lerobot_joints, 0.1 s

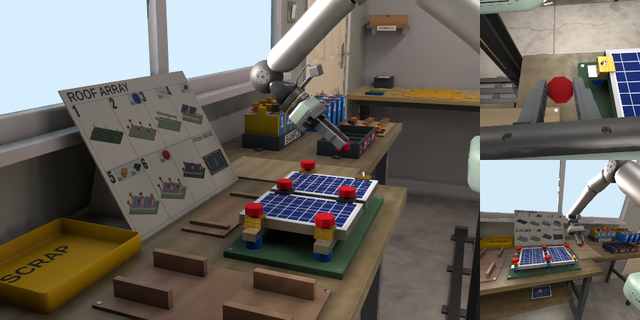R joints 73 46 -2 91 11 94 7, 182 -378 940, -4 79 -62, 100 5 0, 30. Torso joints 532. Base. Camera 1302 -129 1197, -88 -39 -26, -40 92 -1
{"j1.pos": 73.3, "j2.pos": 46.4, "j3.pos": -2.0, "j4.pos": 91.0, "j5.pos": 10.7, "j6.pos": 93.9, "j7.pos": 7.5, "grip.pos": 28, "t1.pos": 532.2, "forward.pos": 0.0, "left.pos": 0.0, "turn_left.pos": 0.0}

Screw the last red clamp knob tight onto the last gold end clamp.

{"j1.pos": 65.0, "j2.pos": 45.0, "j3.pos": 1.4, "j4.pos": 93.4, "j5.pos": 3.0, "j6.pos": 93.2, "j7.pos": 3.9, "grip.pos": 19, "t1.pos": 532.2, "forward.pos": 0.2, "left.pos": 0.0, "turn_left.pos": 0.0}
